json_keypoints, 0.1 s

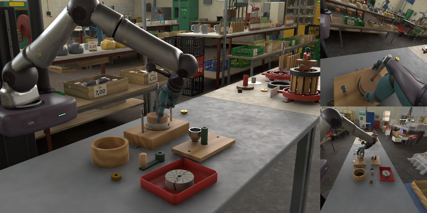R 427 304 85, -22 -22 -95, -71 70 0, 71, tips 15 2 124, 24 88 125, 6 89 125, -10 42 56, -22 41 51. Base. Camera 1155 -554 446, -62 74 -28, 77 64 -1
{"arm": {"points": [453.4, 331.2, 199.3, 459.2, 272.3, 85.4, 394.0, 336.2, 85.6], "thumb": [14.8, 2.4, 124.3], "index": [24.0, 88.4, 125.3], "middle": [6.3, 88.9, 125.4], "ring": [-10.1, 42.4, 56.0], "little": [-21.9, 41.3, 50.7]}, "base": [0.0, 0.0, 0.000]}

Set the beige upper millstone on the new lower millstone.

{"arm": {"points": [452.9, 331.0, 238.7, 463.1, 267.9, 124.7, 389.1, 340.3, 125.0], "thumb": [14.8, -6.1, 123.8], "index": [23.5, 97.4, 125.2], "middle": [6.3, 98.9, 125.4], "ring": [-10.6, 41.9, 56.5], "little": [-21.2, 40.4, 51.4]}, "base": [-0.1, -0.1, 0.000]}
